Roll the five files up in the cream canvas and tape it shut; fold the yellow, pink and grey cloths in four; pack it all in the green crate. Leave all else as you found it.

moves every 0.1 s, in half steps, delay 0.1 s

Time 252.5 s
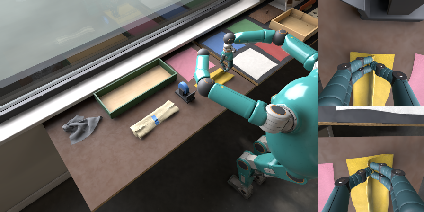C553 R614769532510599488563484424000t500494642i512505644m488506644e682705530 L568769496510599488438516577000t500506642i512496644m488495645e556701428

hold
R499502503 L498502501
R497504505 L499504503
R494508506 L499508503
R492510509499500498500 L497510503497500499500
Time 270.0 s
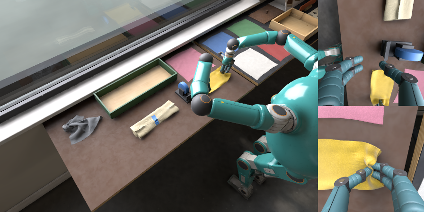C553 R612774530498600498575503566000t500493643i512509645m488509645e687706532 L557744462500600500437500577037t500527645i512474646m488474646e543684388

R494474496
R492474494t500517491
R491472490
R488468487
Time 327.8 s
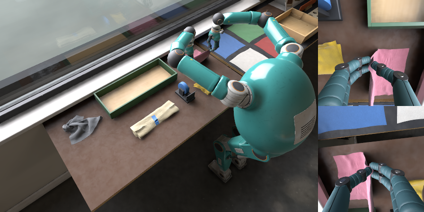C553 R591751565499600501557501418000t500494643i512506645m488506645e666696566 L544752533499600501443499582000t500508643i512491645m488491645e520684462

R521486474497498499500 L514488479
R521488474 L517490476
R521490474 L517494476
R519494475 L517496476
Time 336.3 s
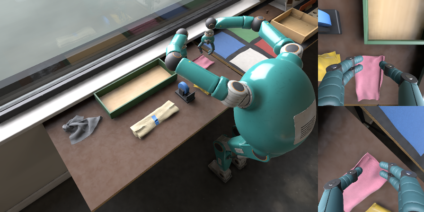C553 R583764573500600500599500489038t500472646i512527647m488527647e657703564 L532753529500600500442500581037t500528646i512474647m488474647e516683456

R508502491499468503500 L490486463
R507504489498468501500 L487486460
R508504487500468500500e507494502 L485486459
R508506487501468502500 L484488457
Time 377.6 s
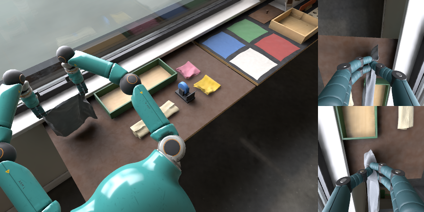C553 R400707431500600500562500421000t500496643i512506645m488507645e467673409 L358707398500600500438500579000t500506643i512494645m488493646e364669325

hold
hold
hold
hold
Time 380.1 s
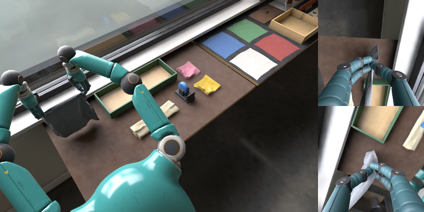C553 R401707431500600500593500465000t500496643i512505645m488507645e468673410 L357707397500600500438500579000t500506643i512494645m488493646e363669324

R502500499500468500500 L497500497
R503500501500472500500 L497500497
R503500501500478500500
R501500502500482500500t500507497i500497499
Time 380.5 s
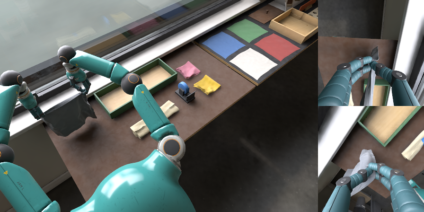C553 R401707431500600500599500488000t500496643i512502644m488507645e468674410 L356707396500600500438500579000t500506643i512494645m488493646e363669324

hold
hold
Rm500492497
hold
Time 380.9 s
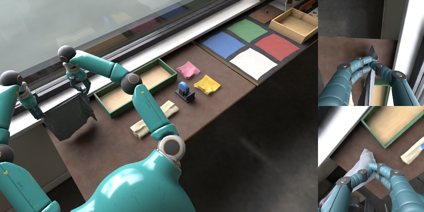C553 R401707432500600500600500496000t500496643i512503644m488507645e468674410 L356707396500600500438500579000t500506643i512494645m488493646e363669324

Ri500496499
hold
hold
Rt500508496i500496498
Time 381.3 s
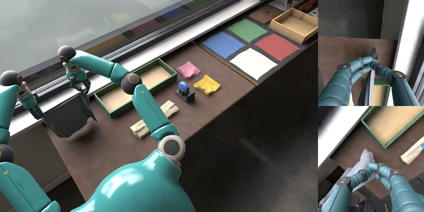C553 R401707432500600500600500496000t500496643i512502644m488507646e468674410 L356707396500600500438500579000t500506643i512494645m488493646e363669324

hold
hold
hold
hold
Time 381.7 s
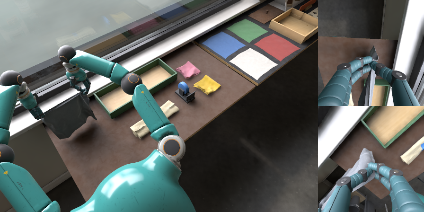C553 R401707432500600500600500496000t500496643i512502644m488507646e468674410 L356707396500600500438500579000t500506643i512494645m488493646e363669324

hold
hold
hold
hold
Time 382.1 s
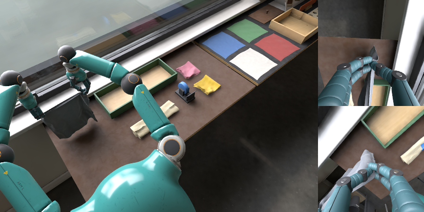C553 R401707432500600500600500496000t500496643i512502644m488507646e468674410 L356707396500600500438500579000t500506643i512494645m488493646e363669324

hold
hold
hold
R499500498500494500500
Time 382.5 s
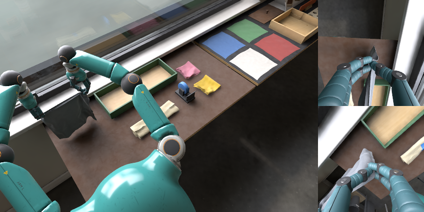C553 R401707432500600500600500496000t500496643i512502644m488507646e468674410 L356707396500600500438500579000t500506643i512494645m488493646e363669324

R499500498500486500500
R497500497500480500500
R495500497500474500500
R495500497500470500500
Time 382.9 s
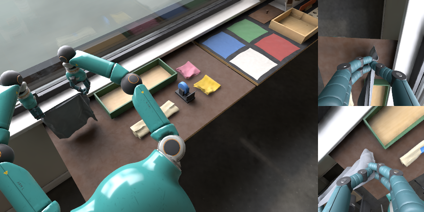C553 R401707431500600500600500505000t500496643i512502644m488507646e468674410 L356707396500600500438500579000t500506643i512494645m488493646e363669324

R497498497500470500500
R497498497500470500500
R497500499500468500500 L500500500
R497500499500468500500
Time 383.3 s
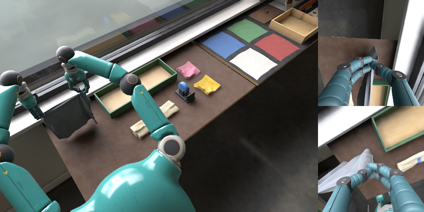C553 R400707431500600500596500528000t500496643i512502644m488507646e467674409 L356707396500600500438500579000t500506643i512494645m488493646e363669324

R497500499500468500500
R497500499500468500500
R497500499500468500500
R497500499500468500500
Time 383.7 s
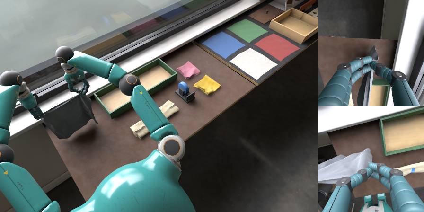C553 R399707430500600500586500550000t500496643i512502644m488507646e466674409 L356707396500600500438500579000t500506643i512494645m488493646e363669324

R497500499500468500500
R497500499500470500500
R497500499500470500500
R500500500500470500500
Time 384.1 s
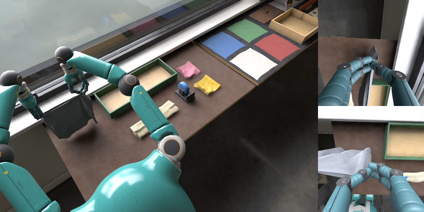C553 R399707430500600500572500570000t500496643i512502644m488506646e465674408 L356707396500600500438500579000t500506643i512494645m488493646e363669324

R500500500500472500500
R501500502500478500500
R501500502500486500500
R500500500500492500500
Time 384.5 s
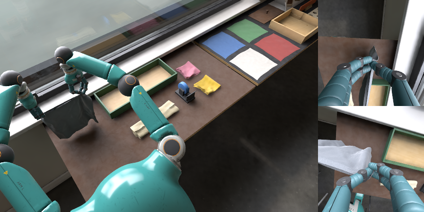C553 R399707430500600500556500583000t500496643i512502644m488506646e465674408 L356707396500600500438500579000t500506643i512494645m488493646e363669324

R500500500
hold
hold
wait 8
R502500499500506500500 L501500497
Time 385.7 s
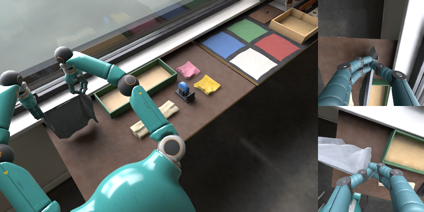C553 R398707430500600500553500585000t500496643i512502644m488506646e465674408 L356707396500600500438500579000t500506643i512494645m488493646e363669324

R504500499500514500500e511494503
R506500498500522500500 L504500499
R507498496500528500500 L508500498
R507500496500530500500 L509500495
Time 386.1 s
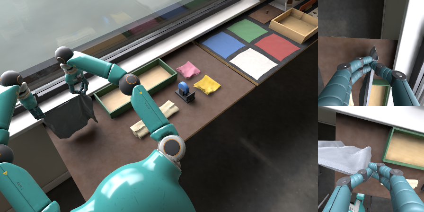C553 R399707430500600500561500579000t500496643i512502644m488506646e466673409 L357707396500600500438500579000t500506643i512494645m488493646e363669324

R508500498500532500500e516494505 L509500495
R509500495500534500500 L510500497
R509500495500534500500 L510500497
R510500497498534501500m500492497 L510500497
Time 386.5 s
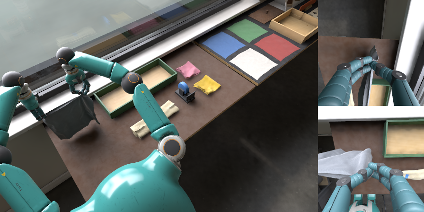C553 R401707429500600500579500562000t500496643i512502644m488506646e469672410 L359708395499600500438500579000t500506643i512494645m488493646e362668322

R509500495498534501500 L510500497
R509500495500534500500 L510500497
R510500497500534500500 L510500497
R510500497500534500500 L510500497
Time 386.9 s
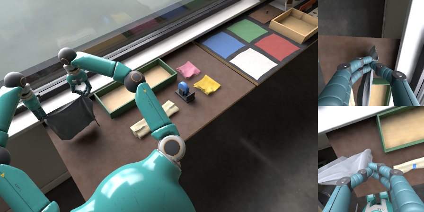C553 R403707428500600500592500539000t500496643i512502644m488506646e472672412 L361708394499600500438500579000t500506643i512494645m488493646e361668322

R510500497500534500500 L510500497
R510500497499534498500 L510500497
R510500497499534498500 L510500497
R509500495500534500500 L510500497e500492494
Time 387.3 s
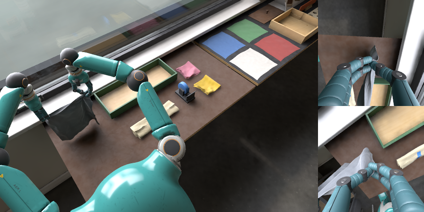C553 R405707427500600500599500514000t500496643i512502644m488506646e475672413 L363708394499600500438500579000t500506643i512494645m488493646e361668321

R510500497500534500500 L511500496
R512500498500534500500 L511500496
R511500496500534500500 L510500497
R511500496500534500500 L510500497
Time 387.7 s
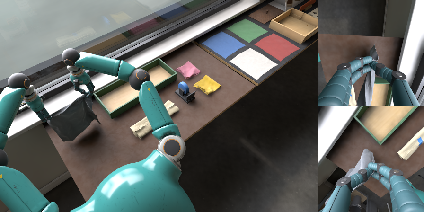C553 R407707426500600500599500487000t500496643i512502644m488506646e477671414 L365708393499600500438500579000t500506643i512494645m488493646e360667320

R512500498500534500500 L511500496
R512500498500534500500 L512500498
R511500496500534500500 L512500498
R511500496500534500500 L511500496
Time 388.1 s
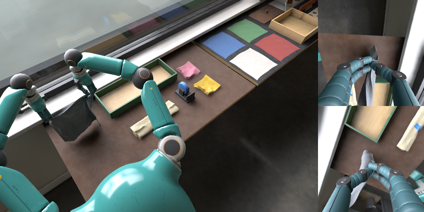C553 R410707426500600500592500462000t500496643i512502644m488506646e480671415 L367708392499600500438500579000t500506643i512494645m488493646e360666319

R510498499498534501500 L511498496
R512498498498534501500 L512500498
R512500498500534500500 L512500498
R512500498499534498500 L511500496499500498500
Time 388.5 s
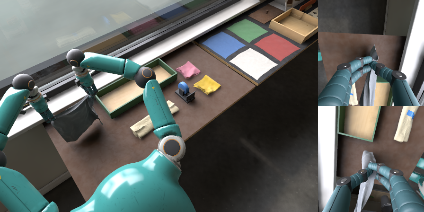C553 R412707425500600500579500439000t500496643i512502644m488506646e483670416 L370708392499600500438500579000t500506643i512494645m488493646e360666319

R512500498499534498500 L511500496
R514500498500534500500 L512500498
R514500498500532500500 L512500498
R513500500500532500500 L512500498
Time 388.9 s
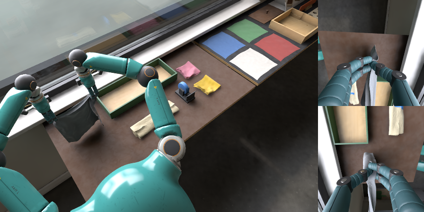C553 R415707425500600500561500421000t500496643i512502644m488506646e486670417 L372708391500600500438500579000t500506643i512494645m488493646e360666319

R510500499500530500500e515490500 L510500497
R508500499500524500500 L508500498
R508498499500516500500 L506500498
R504500499500508500500
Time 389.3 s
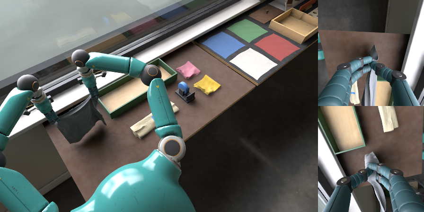C553 R418707424500600500542500409000t500496643i512502644m488506646e489668417 L375708390500600500438500579000t500506643i512494645m488493646e360666319

R500500500
L500500500
hold
hold
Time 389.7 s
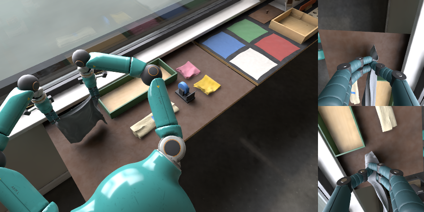C553 R418707424500600500539500408000t500496643i512502644m488506646e490668417 L375708390500600500438500579000t500506643i512494645m488493646e360665318

hold
hold
hold
hold
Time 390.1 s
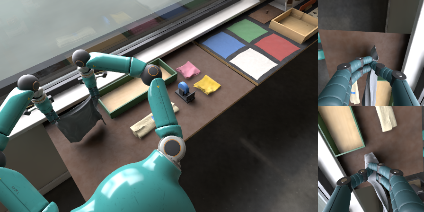C553 R418707424500600500539500408000t500496643i512502644m488506646e490668417 L375708390500600500438500579000t500506643i512494645m488493646e360665318

R500506500500498500500 L500506500
R502512499500496500500 L502512499
R501518497500494500500 L501518497
R501520496500492500500 L499522496
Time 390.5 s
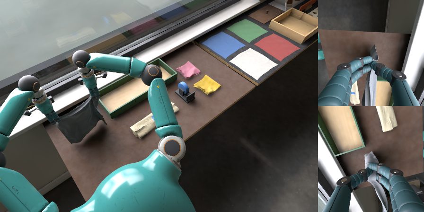C553 R418708424500600500540500408000t500496643i512502644m488506646e490669418 L375709390500600500438500579000t500506643i512494645m488493646e360666318

R500522494500492500500 L498522494
R498520494500492500500 L499520492
R497518490 L499516490
R496514487500498500500 L496514487
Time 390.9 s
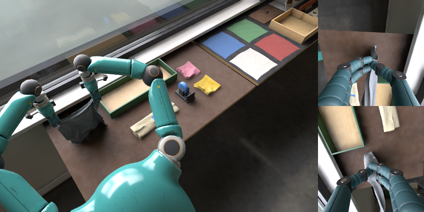C553 R418713423500600500546500411000t500496643i512502644m488506646e491671419 L375714389500600500438500579000t500506643i512494645m488493646e358668317

R495510483 L492512482
R491510480 L491510478
R490510476 L490508476
R492510475 L492510475
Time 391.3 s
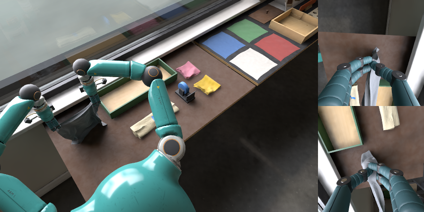C553 R417716420500600500546500411000t500496643i512502644m488506646e490672419 L374716385500600500438500579000t500506643i512494645m488493646e355669313

R495510477 L495512477
R495514478 L495514478
R498516480 L498516480
R500518481 L500518479
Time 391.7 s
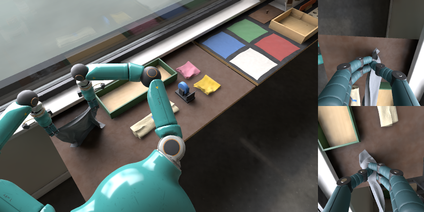C553 R415718414500600500546500411000t500496643i512502644m488506646e488672419 L372719380500600500438500579000t500506643i512494645m488493646e351670308

R503520478 L503518478
R505522477 L505520475e491498478
R506522479 L505522477
R507520481 L504520480
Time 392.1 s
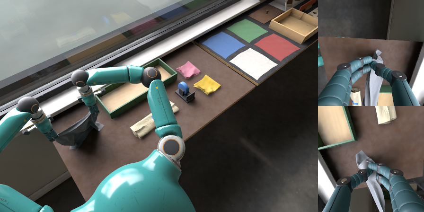C553 R415722410500600500546500411000t500496643i512502644m488506646e489674419 L372723375500600500438500579000t500506643i512494645m488493646e349671304

R505516484 L505518484
R505512488 L505512488
hold
hold
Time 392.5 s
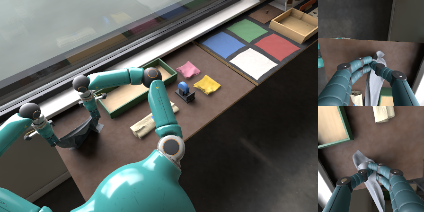C553 R417726406500600500546500411000t500496643i512502644m488506646e490675420 L373727372500600500438500579000t500506643i512494645m488493646e347671301

R500500500
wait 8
R502494499 L502494499
R504488499 L503488497
R507482496 L507480496
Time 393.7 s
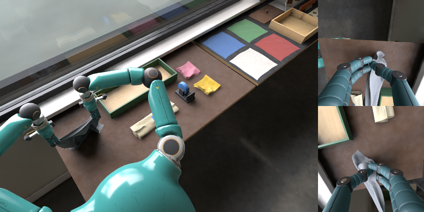C553 R417726406500600500546500411000t500496643i512502644m488506646e490675420 L374727372500600500438500579000t500506643i512494645m488493646e347671301

R509478495 L508474493
R509472495 L508470493
R509470495 L508470493
R508474493 L508470493
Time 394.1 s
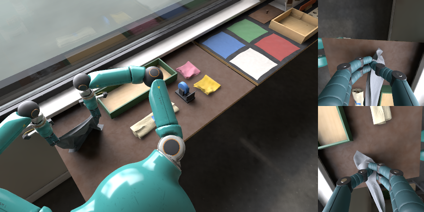C553 R419721405500600500546500411000t500496643i512502644m488506646e491673420 L375721370500600500438500579000t500506643i512494645m488493646e348669300

R508476493 L507472496
R507480496 L505478496
R506486498 L505484496
R502492499
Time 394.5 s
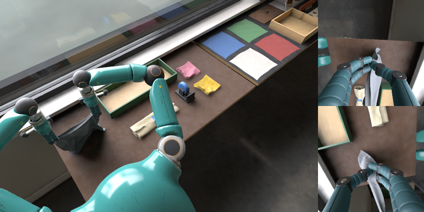C553 R420716404500600500546500411000t500496643i512502644m488506646e492670419 L377715369500600500438500579000t500506643i512494645m488493646e349667300

L500498500
hold
hold
hold
